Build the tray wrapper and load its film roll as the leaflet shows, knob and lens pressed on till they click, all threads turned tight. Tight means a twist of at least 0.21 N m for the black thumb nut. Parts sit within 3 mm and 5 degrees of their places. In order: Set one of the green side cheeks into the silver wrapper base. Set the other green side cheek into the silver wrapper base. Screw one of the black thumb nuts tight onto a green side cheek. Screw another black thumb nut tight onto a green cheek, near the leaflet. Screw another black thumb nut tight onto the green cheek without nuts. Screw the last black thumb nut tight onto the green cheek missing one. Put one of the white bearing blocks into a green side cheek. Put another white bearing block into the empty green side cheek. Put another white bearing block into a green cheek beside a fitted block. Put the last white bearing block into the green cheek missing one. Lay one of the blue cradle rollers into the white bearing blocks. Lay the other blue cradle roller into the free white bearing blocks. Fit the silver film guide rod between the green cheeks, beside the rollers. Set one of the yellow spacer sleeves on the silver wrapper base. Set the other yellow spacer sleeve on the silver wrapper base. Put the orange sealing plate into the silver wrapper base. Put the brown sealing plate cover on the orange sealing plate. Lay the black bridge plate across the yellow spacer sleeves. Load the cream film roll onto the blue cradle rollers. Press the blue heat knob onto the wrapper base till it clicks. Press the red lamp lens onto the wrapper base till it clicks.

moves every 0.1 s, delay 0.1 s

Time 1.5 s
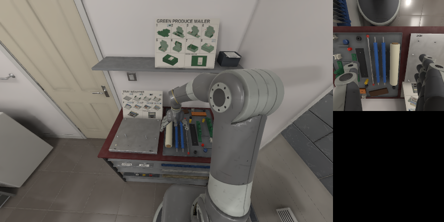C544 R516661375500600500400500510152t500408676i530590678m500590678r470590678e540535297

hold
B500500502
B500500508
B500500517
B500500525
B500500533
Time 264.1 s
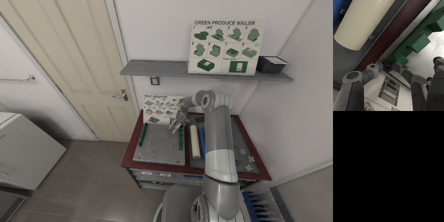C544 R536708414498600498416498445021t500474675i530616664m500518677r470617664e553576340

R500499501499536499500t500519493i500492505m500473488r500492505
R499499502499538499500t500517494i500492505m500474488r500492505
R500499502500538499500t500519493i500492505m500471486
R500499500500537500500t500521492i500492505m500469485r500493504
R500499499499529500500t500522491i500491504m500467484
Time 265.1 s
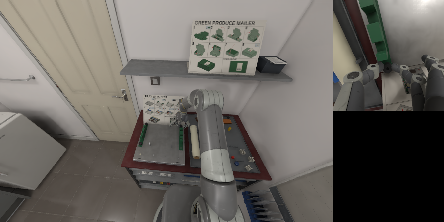C544 R535708414498600498407499537019t500475675i530595676m500518677r470597675e544575340

R500500500500500500500
hold
hold
hold
R500500500
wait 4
Rt500512496m500482493
Rt500501500m500498500
Rt500499500m500501500
Rt500498500m500502500
Rt500497499m500502499
hold
Rt500498500i500502499m500503500r500502499
Rt500501500m500502500
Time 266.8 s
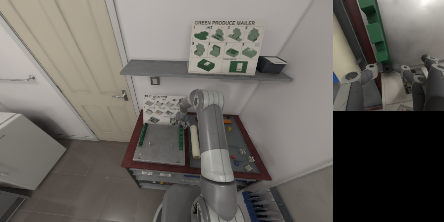C544 R535708414498600498407499537026t500471675i530595676m500521677r470595676e544574340

Rt500501501i500514493m500504501r500514493
Ri500520488m500504501r500517491
Rt500500501i500519488r500520488
Ri500514490r500517488
Ri500509493r500512491
R501500500500493500500i500507495r500507494
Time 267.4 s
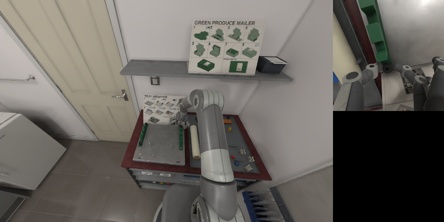C544 R535708414498600498407499537030t500472676i530617663m500525678r470617663e544574340

R502499501501477500500
R502499502501466501500
R501499501501463501500r500501499
R501500500501462501500
R500500499501462500500
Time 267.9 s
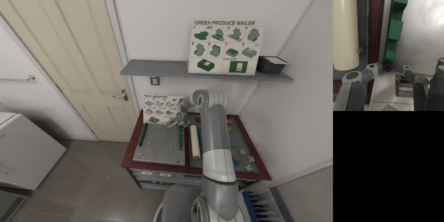C544 R536707414498600499400498492031t500472676i530624657m500526678r470624657e549575340

R500500499500468500500
R500500500500480500500i500500499
R500500500500490500500
R499500500i500501499
hold
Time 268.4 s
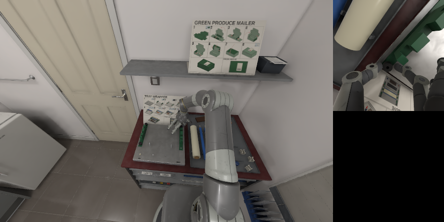C544 R536707414499600498416498445031t500471676i530623658m500526678r470624657e554576340

R500500500
Rm500496500
hold
Rm500496500
Rm500496500
